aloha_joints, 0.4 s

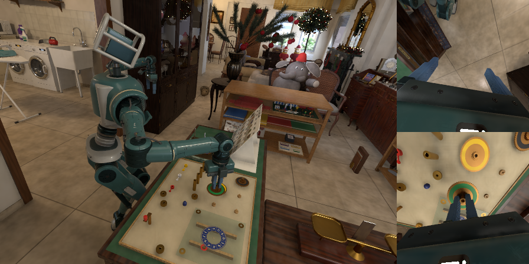R joints 100 102 -101 98 -93 89 -84, 305 -578 121, 1 -1 -100, 99 -16 1, 13. L joints 144 88 -121 128 -74 107 -133, 300 360 242, -1 0 -100, -9 100 0, 110. Torso joints 367. Base. Camera -107 -1097 714, 44 76 -47, 89 -46 9
[2.508, 1.532, -2.112, 2.235, -1.288, 1.861, -2.318, 1.00, 1.754, 1.786, -1.757, 1.714, -1.616, 1.557, -1.474, 0.12, 0.367, 0.000, 0.000, 0.000]

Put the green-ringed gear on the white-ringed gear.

[2.507, 1.533, -2.112, 2.235, -1.288, 1.861, -2.319, 1.00, 1.801, 1.686, -1.559, 1.772, -1.556, 1.803, -1.319, 0.00, 0.367, 0.000, 0.000, 0.000]
